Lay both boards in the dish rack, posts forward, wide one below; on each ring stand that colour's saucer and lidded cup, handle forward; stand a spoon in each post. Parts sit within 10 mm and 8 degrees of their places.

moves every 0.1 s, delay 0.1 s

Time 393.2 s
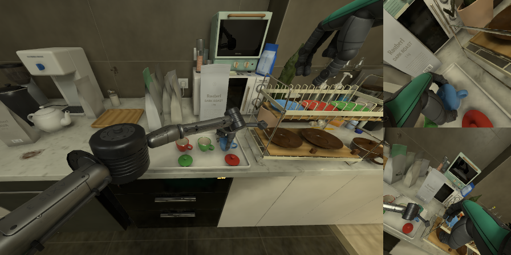C537 R561518319500599517501483599030t515524624i523569625m507569625r490540566l479539560e621522248 L541605363500600500488500401053t515488624i524421625m506420625r491460558l479461553e464549295 E500530

L500477500500499499500e497486503
L500463499r499499499l500499499
L498452499
L494444498500501500500
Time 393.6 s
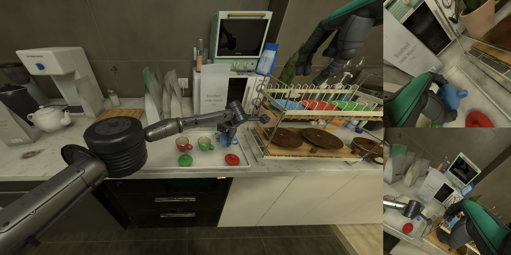C537 R561518319500599517501483599030t515524624i523569625m507569625r490540566l479539560e621522248 L541597363501600500489500401053t515488624i524421625m506420625r490459557l479460551e463544295 E500530

L488445496500503500500r500498499l500499500
L476451491500506500500e466478506
L465459487500509500500e450482505
L456465483500511500500e442487503
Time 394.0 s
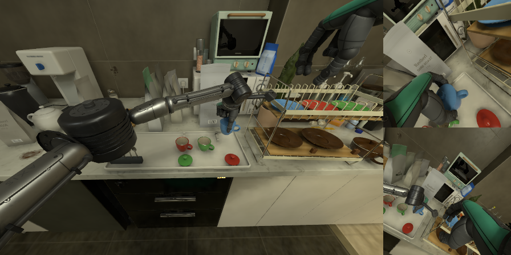C537 R561518319499599517501483599030t515524624i523569625m507569625r490540566l479539560e621522248 L537576361501600500485500401053t515488624i524421625m506420625r490457556l478458551e456536297 E500530

L453468481500511499500e441491499
L452470481500512499500e441493494
L453470481500512500500
L453470481500512500500
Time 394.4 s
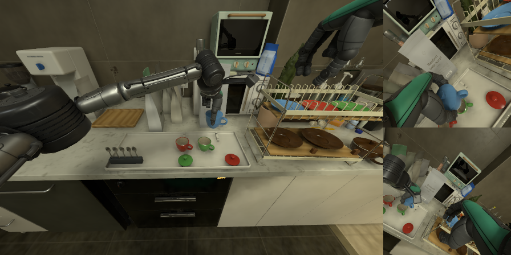C537 R561518319499599517501483599030t515524624i523569625m507569625r490540566l479539560e621522248 L517562353502600502468502405053t515488624i524421625m506420625r490457556l478458551e427531296 E500530

L453470481500512500500
L453470482500512500500
L453470482500512500500
L453470482500512499500e460497477
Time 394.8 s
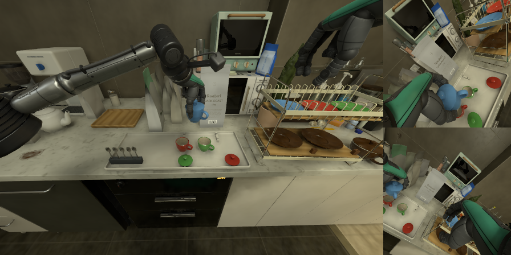C537 R561518319499599517501483599030t515524624i523569625m507569625r490540566l479539560e621522248 L500551347502600503455503411053t515488624i524421625m506420625r490457556l478458551e413530292 E500530

L453470481500512499500e461496474
L453469481500512499500
L453469482500512500500
L453470482500512500500
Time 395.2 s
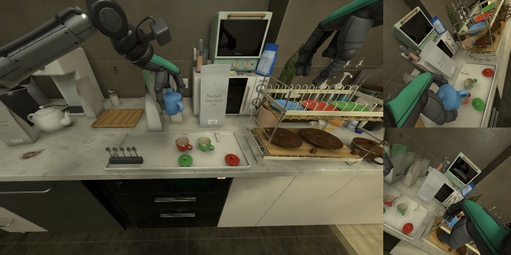C537 R561518319499599517501483599030t515524624i523569625m507569625r490540566l479539560e621522248 L482539340504600503441505419053t515488624i524421625m506420625r490457556l478458551e398529282 E500530

L453470482500512500500
L453470482500512500500
L453470483500512499500
L453470483500511499500
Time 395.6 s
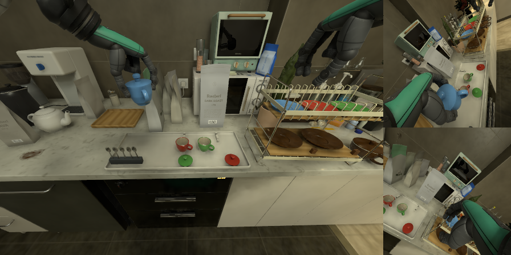C537 R561518319499599517501483599030t515524624i523569625m507569625r490540566l479539560e621522248 L463527332505600504428506430053t515488624i524421625m506420625r490457556l478458551e388529272 E500530

L455471483500511499500
L463476486500509500500e491494488
L473482490500507500500
L486490495t502478497
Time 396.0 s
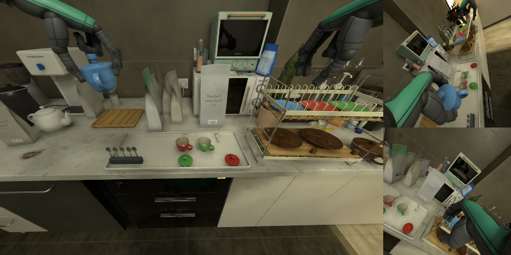C537 R561518319500599517501483599030t515524624i523569625m507569625r490540566l479539560e621522248 L446517326506600504419508442053t515488624i524421625m506420625r490457556l478458551e383528266 E500530

hold
hold
hold
hold
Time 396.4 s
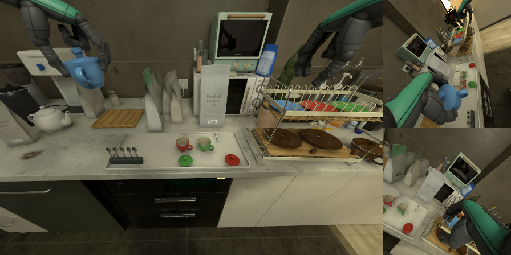C537 R561519319500599517501483599030t515524624i523569625m507569625r490540566l479539560e621522248 L442514324506600504417508444053t516489624i524421625m506420625r490457556l478458551e382528265 E500530

R489510502500503500500
R478521506500506500500
R467531510500509500500 L499500500
R462536512500510500500
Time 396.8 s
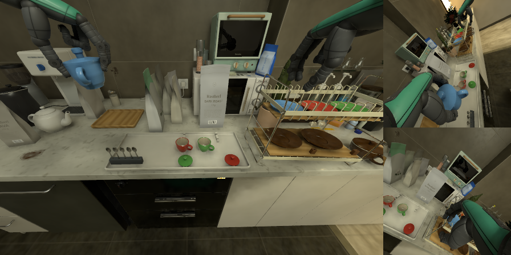C537 R557522320500599517505483598030t515524624i523569625m507569625r490540566l479539560e620522251 L442514324506600504417507444053t516489624i524421625m506420625r490457556l478458551e382528265 E500530

R459538512500511499500
R459539511500511500500
R460538511500511500500e472494537
R461538511500510500500e467496537
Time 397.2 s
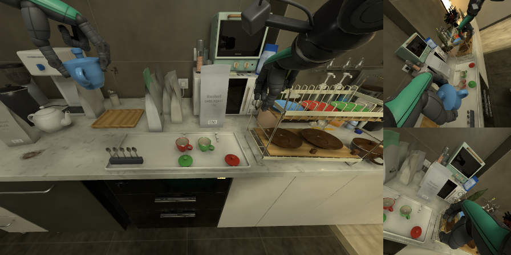C537 R540539326503599517521483596030t515524624i523569625m507569625r490540566l479539560e610519268 L442515324506600504417507444053t516489624i524421625m506420625r490457556l478458551e382528265 E500530

R460538511500511500500e463498538
R460538511501511500500e458500537
R459537512501511500500e455499534
R460538511500510500500e452496529
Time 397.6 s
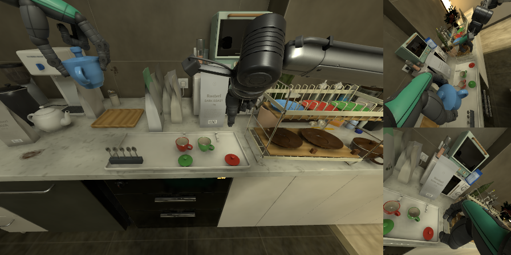C537 R526552329505599516533483593030t515524624i523569625m507569625r490540566l479539560e598518279 L442514324506600504417507444053t516489624i524421625m506420625r490457556l478458551e382528265 E500530

R460537511500510500500e450495525
R461537511501511500500e449495521
R460538511501511500500e446504520
R460537512501511500500e445512517
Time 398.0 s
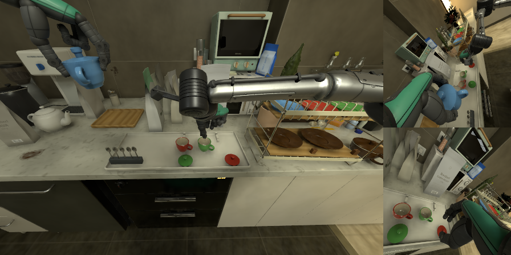C537 R510568334508599515547483587030t515524624i523569625m507569625r490540566l479539560e578517290 L442514324506600504417507444053t516489624i524421625m506420625r490457556l478458551e382528265 E500530

R460538511500510500500e446518514
R463536511500510500500
R470529508500508501500
R478520506501506501500
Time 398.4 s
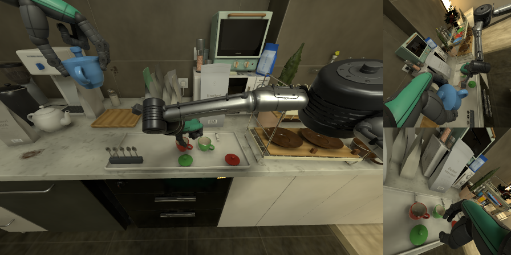C537 R493585339511598513560483578030t515524624i523569625m507569625r490540566l479539560e552525296 L442514324506600504417507444053t516489624i524421625m506420625r490457556l478458551e383527265 E500530

R489510503
R496503501
Lt500477497
hold
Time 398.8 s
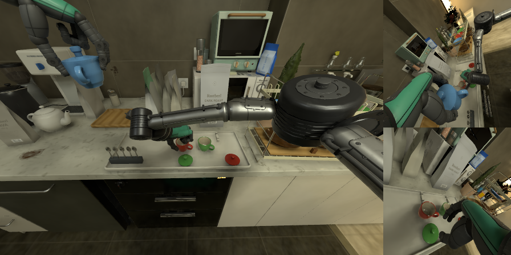C537 R488589340511598514563482575030t515524624i523569625m507569625r490540566l479539560e548527296 L442514324506600504417508444053t516489624i524421625m506420625r490457556l478458551e383527265 E500530

hold
R504515503500505500500
R508531506499510500500
R509542507499513500500
